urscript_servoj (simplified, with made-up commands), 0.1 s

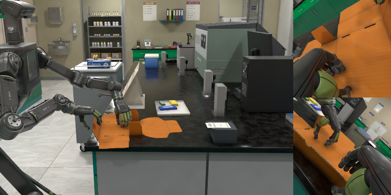R joints 15 47 -51 131 -2 -57 54, 409 -117 67, 33 13 -93, 88 30 36, 41, tips 15 18 124, 21 75 126, 4 75 125, -12 75 122, -27 78 109. L joints 53 19 -61 69 71 -56 -30, 549 22 17, 0 -1 -100, -41 91 -1, 36, tips 16 -23 123, 20 -73 125, 4 -75 125, -12 -76 122, -27 -78 109. Torso joints 440. Base. Camera 568 -1660 600, 8 97 -25, 100 -8 -1
right: servoj([0.2658, 0.8268, -0.8884, 2.2915, -0.0391, -1.0005, 0.9494])
right: rq_move(145)
right: set_thumb([0.015, 0.018, 0.124])
right: set_index([0.021, 0.075, 0.126])
right: set_middle([0.004, 0.075, 0.125])
right: set_ring([-0.012, 0.075, 0.122])
right: set_little([-0.027, 0.078, 0.109])
left: servoj([0.9257, 0.3318, -1.0686, 1.2068, 1.2328, -0.9840, -0.5291])
left: rq_move(160)
left: set_thumb([0.016, -0.023, 0.123])
left: set_index([0.020, -0.073, 0.125])
left: set_middle([0.004, -0.075, 0.125])
left: set_ring([-0.012, -0.076, 0.122])
left: set_little([-0.027, -0.078, 0.109])
set_torso([0.440])
set_base([0.000, 0.000, 0.0000])

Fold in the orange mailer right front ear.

right: servoj([0.2899, 1.0818, -0.8580, 2.3557, 0.1188, -0.7798, 0.9450])
right: rq_move(179)
right: set_thumb([0.015, 0.027, 0.123])
right: set_index([0.021, 0.071, 0.125])
right: set_middle([0.004, 0.074, 0.125])
right: set_ring([-0.012, 0.072, 0.122])
right: set_little([-0.027, 0.075, 0.109])
left: servoj([0.9078, 0.3316, -1.0734, 1.1905, 1.2328, -0.9704, -0.5472])
left: rq_move(149)
left: set_thumb([0.015, -0.020, 0.124])
left: set_index([0.021, -0.074, 0.125])
left: set_middle([0.004, -0.075, 0.126])
set_base([0.000, 0.000, -0.0001])
